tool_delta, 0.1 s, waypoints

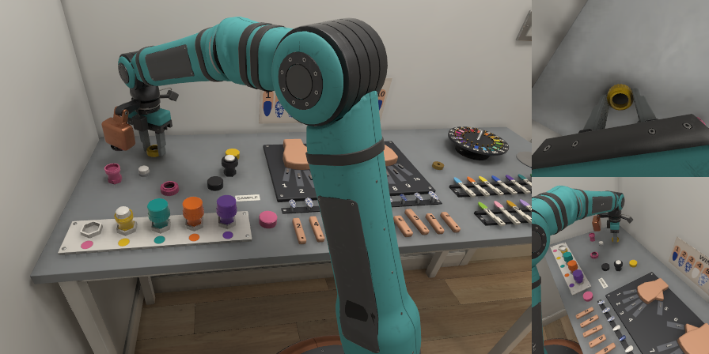R -289 503 807, 0 100 0, 91 0 -41, 41. Camera 527, 3 59 81, 100 -5 0

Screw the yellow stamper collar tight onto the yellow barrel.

R484509469500500489490
